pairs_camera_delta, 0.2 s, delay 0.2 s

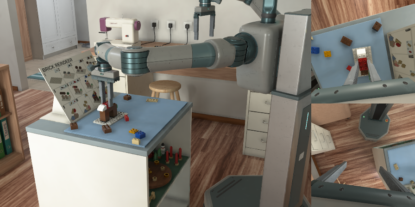R 277 -387 1964, 2 93 36, -72 26 -65, 128. L -231 -1 1635, 0 93 37, -87 -18 46, 30. Camera 685, -2 -93 -36

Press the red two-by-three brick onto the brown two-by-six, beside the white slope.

R: position x=-3 y=+0 z=+1 rotation rx=+0.0 ry=+0.0 rz=-0.1 | L: position x=+0 y=+1 z=+1 rotation rx=-0.1 ry=+0.3 rz=-0.6 grip=+19
